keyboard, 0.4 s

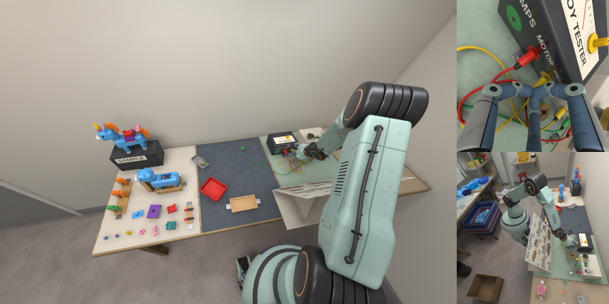R 395 713 555, -3 83 55, 78 -33 54, 1, tips 0 -8 134, 7 4 129, -6 7 134. Base. Camera 748, 0 78 62, 100 0 0

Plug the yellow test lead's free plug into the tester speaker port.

> a1 f2 w6 i2 x1
